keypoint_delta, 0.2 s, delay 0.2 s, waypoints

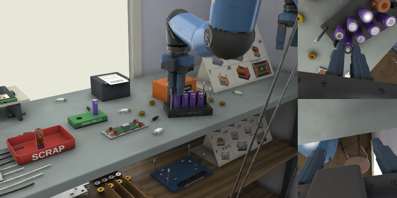R 541 228 1189, 0 100 0, 80 0 60, 94. L 91 333 942, 0 100 0, 81 0 -59, 17. Base. Camera 417, 0 36 93, 100 0 0

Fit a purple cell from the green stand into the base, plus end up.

R500500501 L500512499496499505504499499 B500500500
